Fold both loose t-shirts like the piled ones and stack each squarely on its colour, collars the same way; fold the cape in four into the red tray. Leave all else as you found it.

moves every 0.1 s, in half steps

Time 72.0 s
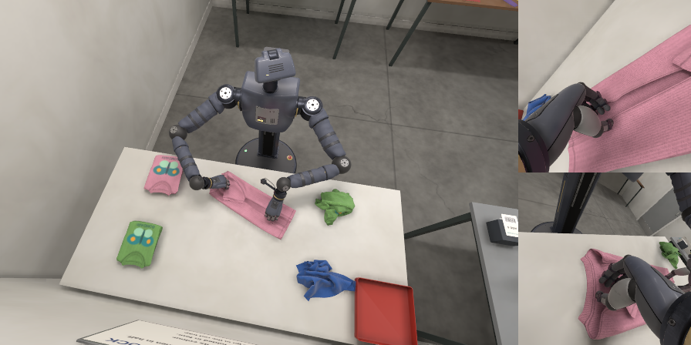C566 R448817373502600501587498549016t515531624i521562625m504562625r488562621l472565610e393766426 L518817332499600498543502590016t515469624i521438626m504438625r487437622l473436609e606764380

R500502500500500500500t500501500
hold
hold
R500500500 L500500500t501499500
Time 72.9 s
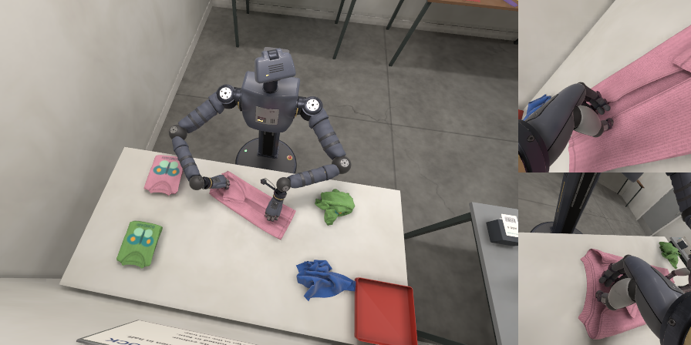C566 R448817373502600501587498549015t515532624i521562625m504562625r488562621l472565610e393766426 L518817332499600498544502590015t515468624i521438626m504438625r487437622l473436609e606764380

R521504533500520500500 L492506485500520500500
R530504547500528500500 L488506481500528500500
R533502547501528499500t499499500 L485504481500528500500
R534504540501528499500 L485504481499526501500
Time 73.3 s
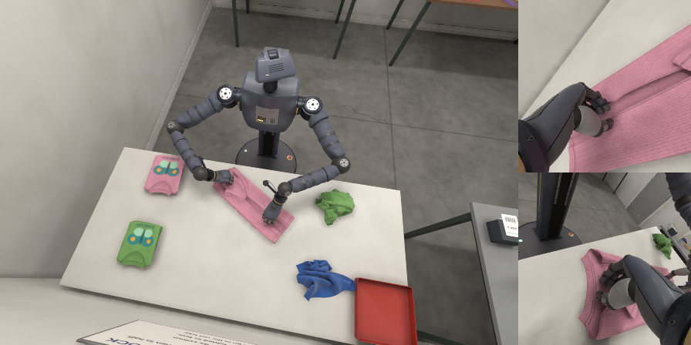C566 R454817382503600501595497531015t515532624i521562625m504562625r488562621l472565610e388766434 L515817328499600498560502580015t516468624i521438626m504438625r487437622l473436609e605763380

R536504537500528500500 L485504481499526501500t499500500
R539504537500526500500 L483504484500528500500
R541504536501526499500t501500501 L481506485500528500500
R541504533501526499500m500502501 L481506485500528500500
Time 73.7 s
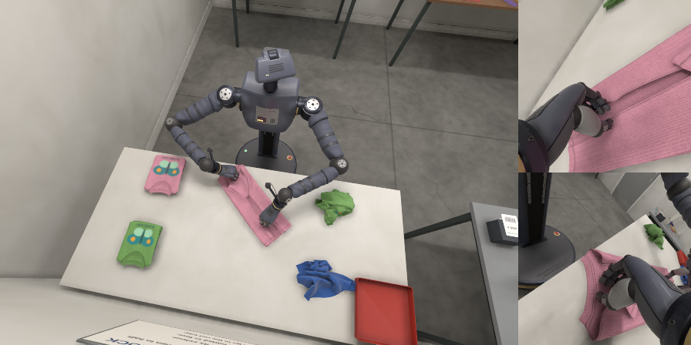C566 R463817389503600500599497512016t514531625i521562625m504562625r488562621l472565610e385766441 L512817325498600498575502567015t515468624i521438626m504438625r487437622l473436609e602763378

R542504531500526500500 L480504486500526500500
R543504530500528500500t501501500e495494511 L478504488499526501500
R545504528501528499500 L477504489500528503500
R546504527501526499500 L479506491501528501500
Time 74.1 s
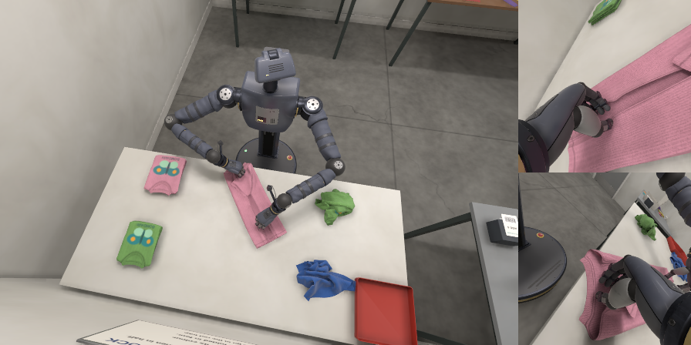C566 R472817396502600499600498491016t514531625i521562625m504562626r488563621l472565610e384765443 L507817322498600499586503550015t514468624i521438626m504438625r487437622l473436609e598763376

R546504524501526499500t501501500 L477506492500526500500t501500500
R547504520500526500500m500502500 L477504492500526500500
R547504517500524500500 L477506495500526500500
R546504516501524499500t501501499 L477506498500524500500e471500492
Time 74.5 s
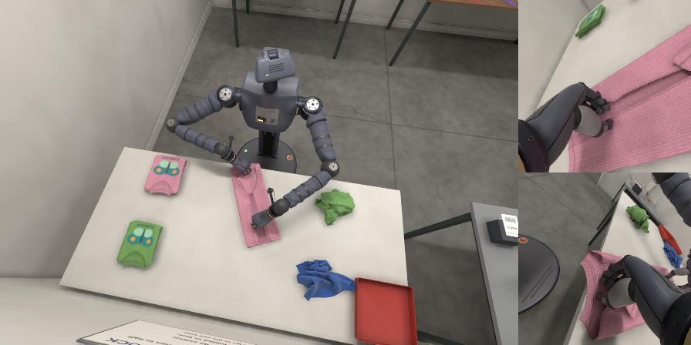C566 R482817400502600499596498473016t515532625i521562625m504563625r488563621l472565610e386768441 L503817321498600499594502533016t515469624i521438626m504438625r487437622l473436609e591764375

R544504514501524499500 L477504498500524500500
R543504510500522500500t502500499 L477504498500524500500
R543504507500522500500m499500500 L479506499501522501500
R541502506500522500500 L480506501501520501500
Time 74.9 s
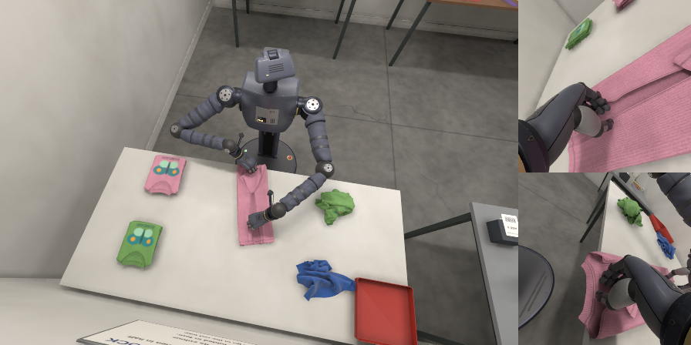C566 R491817402502600499590497457015t516532624i521562625m504563625r488563621l472565610e390773436 L498817321498600500598502517016t515469624i521438626m504438625r487437622l473436609e585764373

R540502504500520500500t500500501 L480504503500520500500
R537502502500518500500 L480506503500520500500
R533502500500518500500t499500501m501501501 L482506502500518500500
R531502499500516500500 L483504503501518501500t501499499
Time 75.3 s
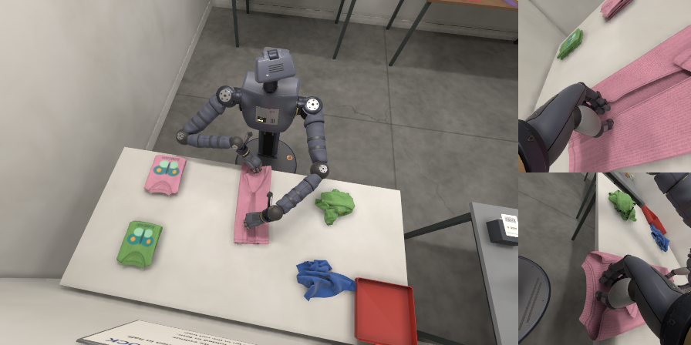C566 R498818403502600498584497445015t516532625i521562625m504562625r488562621l472565610e397780430 L495817321498600500600502504016t515469624i521438626m504438625r487437622l473436609e578765372

R530502501500514500500 L485504505501516501500
R528502499500514500500e532518475 L485506505499514501500
R525502499500514500500e530516476 L487504505499514501500t500499500
R517502499500510500500m500501501e522514485 L492504503500510500500
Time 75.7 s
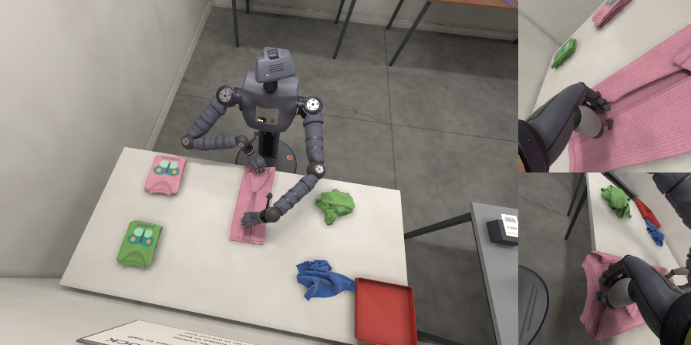C566 R504818403502600498578497437015t515532625i521562625m504562625r488562621l472565610e404785425 L492817322497600500600503493015t515468624i521438626m504438625r487437622l473436609e574765372

L496504502
R501502499m500501502 Lt500500501
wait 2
Rm500502501
R499496499t500498500i500501500m500504501r500502500l500501500 L500500500t500502500i500499500m500499500r500499500l500498500
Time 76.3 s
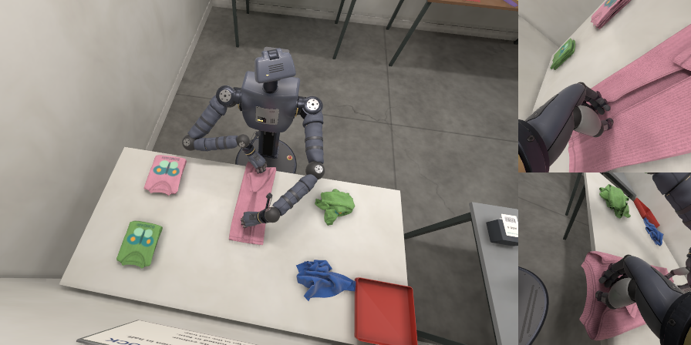C566 R504817403502600498577497436014t515532625i521562625m504561626r488562621l472565610e405786424 L492817322498600500600502493015t515468624i521438626m504438625r487437622l473436609e573765372

R499472499m500505501 L500482500
R498448496501500501500t500497500i500502500m500505500r500503500l500502500 L501464499t500504500i500498500m500498500r500498500l500497500
R497444494m500501499 L501456499500498500500m500498500
R496454493501500501500t500498500i500502500m500501499r500502500l500503500 L504464498501496499500i500497500m500497500r500498500l500498500
